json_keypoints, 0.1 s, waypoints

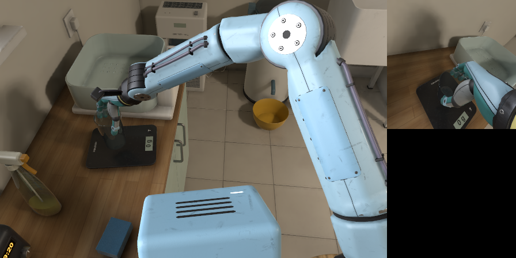R 646 549 931, -23 25 -94, 74 67 0, 68, tips 15 8 125, 21 90 125, 4 91 125, -12 87 122, -27 89 109. Camera 62 223 1598, 66 8 -75, 10 -99 -1
{"arm": {"points": [673.3, 518.8, 1044.0, 613.4, 519.4, 931.1, 678.5, 578.2, 930.9], "thumb": [15.2, 7.7, 125.0], "index": [20.9, 90.3, 125.3], "middle": [3.8, 90.5, 125.4], "ring": [-12.4, 87.3, 121.6], "little": [-27.4, 89.2, 109.2]}}

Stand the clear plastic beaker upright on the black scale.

{"arm": {"points": [672.9, 518.7, 1028.4, 618.5, 524.3, 915.5, 672.7, 573.2, 915.4], "thumb": [16.2, 23.2, 124.5], "index": [20.1, 78.6, 125.5], "middle": [4.1, 86.1, 125.3], "ring": [-12.4, 86.9, 121.6], "little": [-27.4, 89.2, 109.3]}}
